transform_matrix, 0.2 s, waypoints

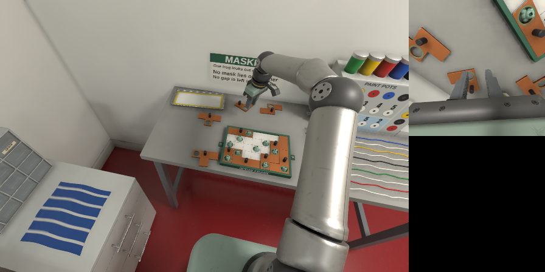R 713 103 75, 5 8 -100, -80 60 1, 30. Camera 6 166 704, 60 13 -79, 22 -98 0
matrix: -0.598 -0.800 0.051 0.713 -0.795 0.600 0.083 0.103 -0.097 0.009 -0.995 0.075; gripper: 0.030

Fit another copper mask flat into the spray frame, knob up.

matrix: -0.623 -0.778 0.082 0.754 -0.772 0.629 0.096 0.134 -0.126 -0.004 -0.992 0.070
